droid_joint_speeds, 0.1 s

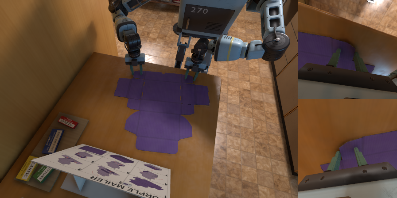R joints 41 61 -33 116 58 -80 27, 422 -341 779, 16 11 -98, -21 97 8, 42. L joints 100 12 -106 109 58 -76 107, 381 -19 778, 18 -7 -98, -4 100 -8, 42. Torso joints 423. Base. Camera 1112 -96 1544, -55 -13 -82, -25 97 1

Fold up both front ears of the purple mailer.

[-0.05, -0.02, 0.10, 0.13, -0.14, -0.02, 0.56, 0.63, -0.04, -0.08, 0.11, 0.05, -0.12, -0.30, 0.56, 0.64, 0.000, 0.000, 0.000, 0.00]
